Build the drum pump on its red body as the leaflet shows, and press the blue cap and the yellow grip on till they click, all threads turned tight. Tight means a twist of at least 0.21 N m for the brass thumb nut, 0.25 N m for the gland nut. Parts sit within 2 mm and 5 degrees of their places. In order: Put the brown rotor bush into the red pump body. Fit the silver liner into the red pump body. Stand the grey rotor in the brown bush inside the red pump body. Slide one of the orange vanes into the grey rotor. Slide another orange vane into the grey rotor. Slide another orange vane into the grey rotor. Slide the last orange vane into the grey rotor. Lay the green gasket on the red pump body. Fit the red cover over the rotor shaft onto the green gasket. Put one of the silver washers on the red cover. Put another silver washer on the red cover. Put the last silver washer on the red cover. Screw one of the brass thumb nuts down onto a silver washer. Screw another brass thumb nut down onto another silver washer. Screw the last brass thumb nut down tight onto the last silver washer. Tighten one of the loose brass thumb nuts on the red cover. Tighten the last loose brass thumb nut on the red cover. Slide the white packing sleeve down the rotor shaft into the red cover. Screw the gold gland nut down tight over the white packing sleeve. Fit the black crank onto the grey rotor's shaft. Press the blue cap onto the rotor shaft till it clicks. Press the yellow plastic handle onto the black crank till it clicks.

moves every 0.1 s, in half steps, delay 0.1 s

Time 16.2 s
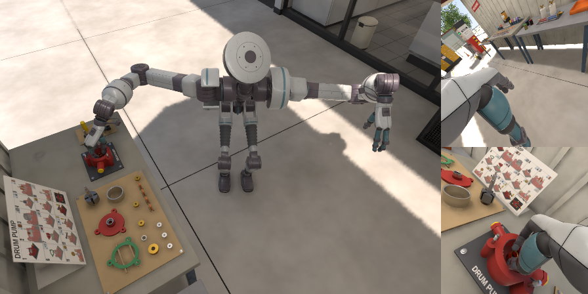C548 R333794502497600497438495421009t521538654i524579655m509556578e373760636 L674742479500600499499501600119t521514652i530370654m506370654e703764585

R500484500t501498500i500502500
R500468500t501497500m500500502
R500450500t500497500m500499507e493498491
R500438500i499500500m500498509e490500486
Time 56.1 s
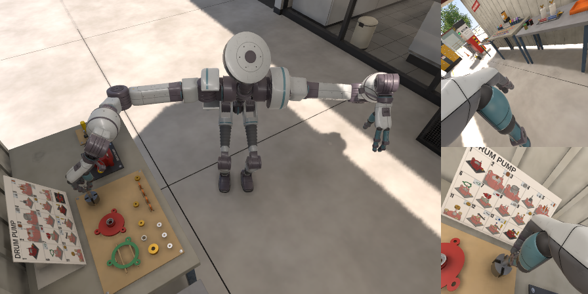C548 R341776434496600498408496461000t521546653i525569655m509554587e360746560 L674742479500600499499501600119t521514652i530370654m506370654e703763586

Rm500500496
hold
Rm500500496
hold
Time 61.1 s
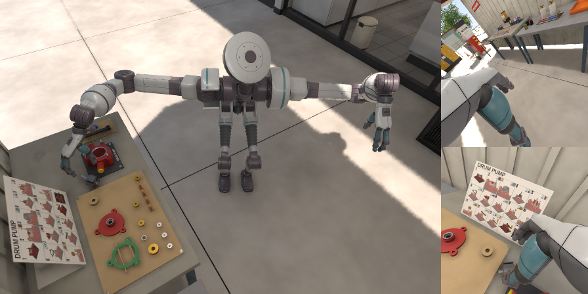C548 R332770461521596481424504435082t522507654i533611655m509609655e360747600 L674742479500600499499501600119t521514652i530370654m506370654e703763586

R482534509481476483500t500499500i500501500e506518527
R483536507481474481500t500501500i500499500e502522512
R483536507483474481500t500510500i500494500m500494499
R483536507483476483500t500499500i500501500m500500499
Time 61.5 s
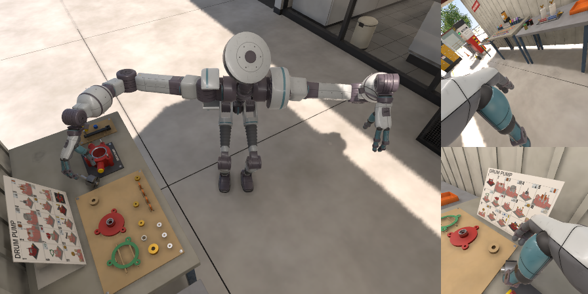C548 R329777462538589474439503421080t522508654i533609655m509607655e361750605 L674742479500600499499501600119t521514652i530370654m506370654e703763586

R485536508483478483500t500499500i500500499m500501500
R485530506483478483500i500502500
R489524504486482486500
R493514503
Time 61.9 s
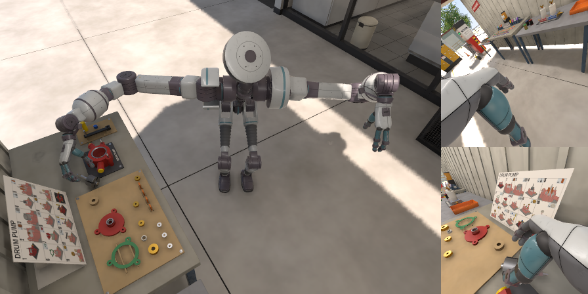C548 R327784464554579471454499411077t521510654i533607654m509607654e361754604 L674742479500600499499501600119t521514652i530370654m506370654e703763586

R498504502498498498500
hold
hold
R500500498
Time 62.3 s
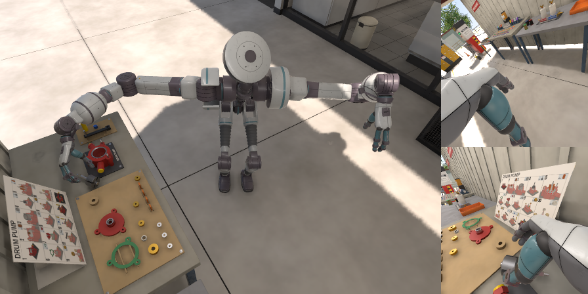C548 R326786464558576471458498409078t521509654i533607655m509607655e361755603 L674742479500600499499501600119t521514652i530370654m506370654e703763586

hold
R500502498
hold
hold
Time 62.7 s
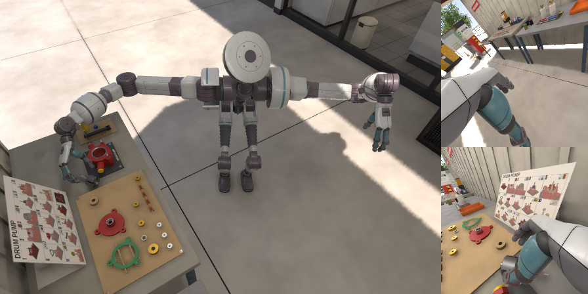C548 R326786464558576471457498410078t521509654i533607655m509607655e360754603 L674742479500600499499501600119t521514652i530370654m506370654e703763586

R509516497
R515534494
R519542493500502500500
R519544493
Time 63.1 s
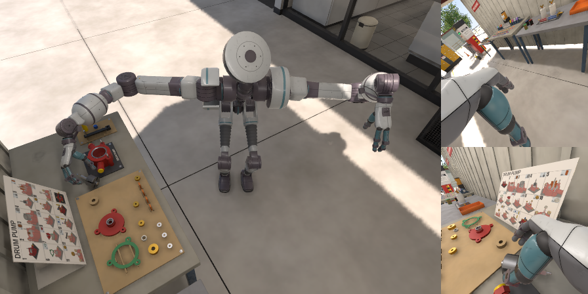C548 R328790463558576471457498410078t521509654i533607655m509607655e361755603 L674742479500600499499501600119t521514652i530370654m506370654e703763586

R513540496
R506536499t499497500
R502532500t498493499e502508502
R501530504t497491499e500510500
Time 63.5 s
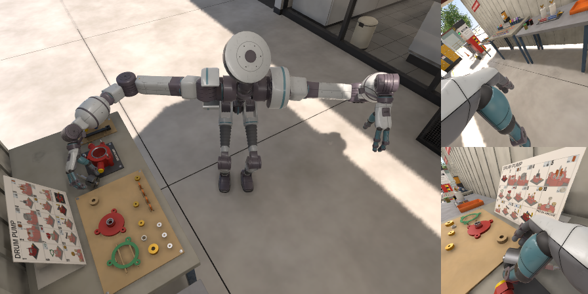C548 R330797462558576471457498410071t524515654i533607655m509607655e361755603 L674742479500600499499501600119t521514652i530370654m506370654e703763586

R505526505500500502500t495490499
Rt493487499
R508520503t492485499
Rt491484498
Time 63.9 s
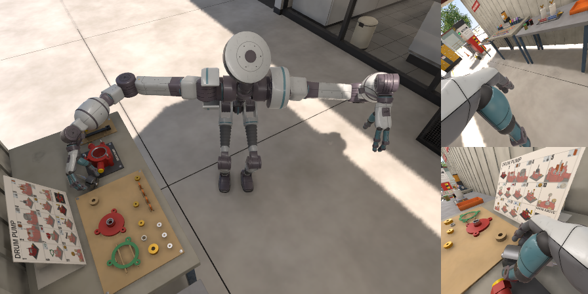C548 R330799462559576473457501410070t526516654i533607655m509607655e360755602 L674742479500600499499501600119t521514652i530370654m506370654e703763586

Rt492494499m500499500
Rt495502500i500497500m500496500
R507516505t497500500i500496500m500495500
Rt502502500m500495500
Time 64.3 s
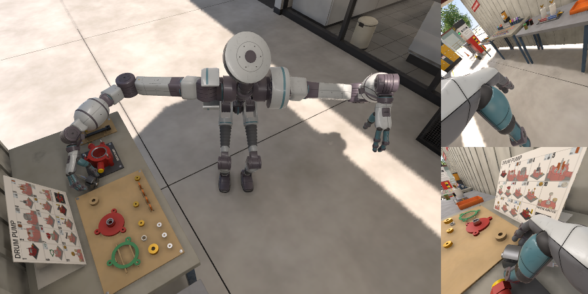C548 R330800462559577474458501409069t519517653i533607655m509606655e360755601 L674742479500600499499501600119t521514652i530370654m506370654e703763586

R504500499t502503500i500496500m500495500
Rt502498500i500496500m500495500
Ri500496500m500495500
Ri500495500m500495500
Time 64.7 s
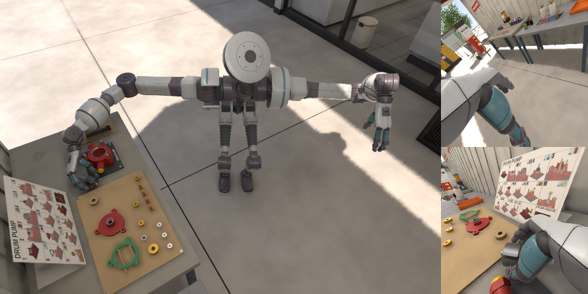C548 R330801462558577472457499410060t519520653i533601655m509600655e361756603 L674742479500600499499501600119t521514652i530370654m506370654e703763586

Ri500495500m500495500
Ri500495500m500499500
Ri500495500
Rt503502500i500498499m500498499
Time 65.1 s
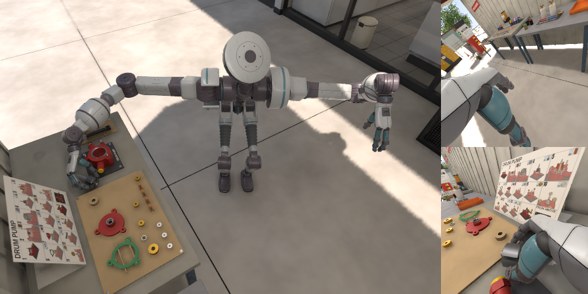C548 R330801462558577471457498410057t519518653i533596655m509596655e361756602 L674742479500600499499501600119t521514652i530370654m506370654e703763586

Rt504521497i499490498m500489497
Rt505539490i499482496m499481494
Rt507549485i498476495m499476493
Rt506547485
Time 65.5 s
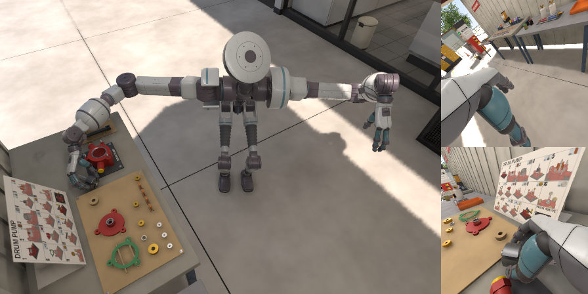C548 R330801462558577471457498410053t519521653i534595654m509595654e361756603 L674742479500600499499501600119t521514652i530370654m506370654e703763586

Rt506548485i498474494m499475492
hold
hold
R500494498
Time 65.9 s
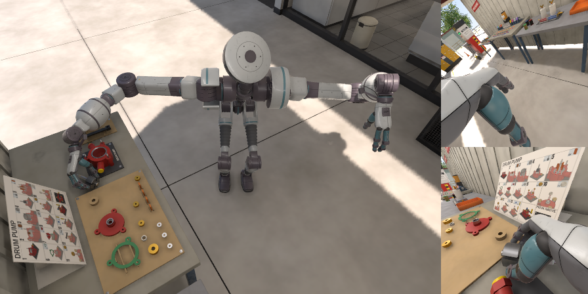C548 R330801462557577471457498410052t519522653i534594654m509594654e361756603 L674742479500600499499501600119t521514652i530370654m506370654e703763586

R501488496
R499480496
R499474496
R498474498
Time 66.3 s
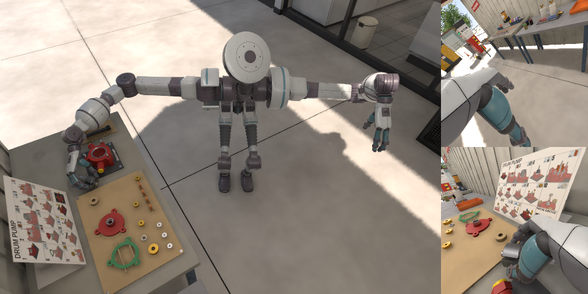C548 R330799461557577471457498410052t518521653i534593654m509594654e361755603 L674742479500600499499501600119t521514652i530370654m506370654e703763586

R498472500
R498478500
hold
hold
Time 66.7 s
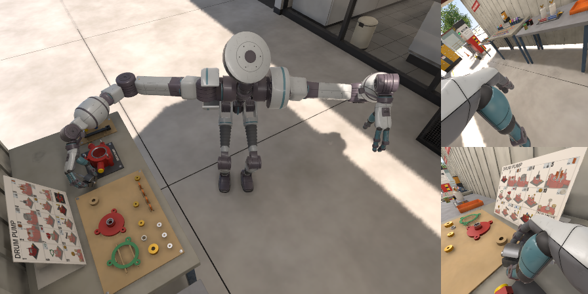C548 R330795460557577471457498410052t518521653i534593654m509594654e360755602 L674742479500600499499501600119t521514652i530370654m506370654e703763586

hold
hold
Rt509549484
hold
R501492504
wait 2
